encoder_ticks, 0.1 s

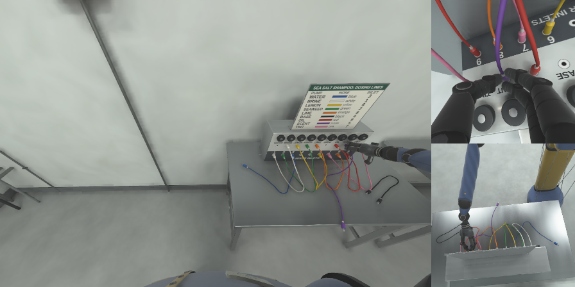R joints 72 79 -106 65 -4 12 22, 833 -954 1038, 80 -4 -60, 24 94 26, 0, tips 0 -13 176, 15 12 178, -15 8 177. Torso joints 924. Base. Camera 138 -14 1745, 73 0 -68, -1 -100 -1
2868,2944,847,2793,2002,2180,2301,0,0,-13,176,15,12,178,-15,8,177,924,0,0,2048

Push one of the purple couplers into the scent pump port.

2868,2941,847,2790,2002,2180,2301,0,0,-9,175,15,6,176,-15,7,176,924,0,0,2048
